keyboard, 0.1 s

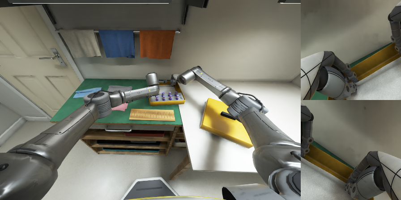R 184 532 701, -12 97 22, -6 -23 97, 0, tips 19 51 131, 19 63 136, 6 57 133, -11 54 132. L 35 533 689, 8 97 23, 9 23 -97, 0, tips 19 -51 132, 28 -60 135, 6 -59 135, -11 -54 132. Base. Head -4 45. Camera 564, 0 72 70, 100 0 0

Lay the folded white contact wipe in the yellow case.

R> f2 L> f2
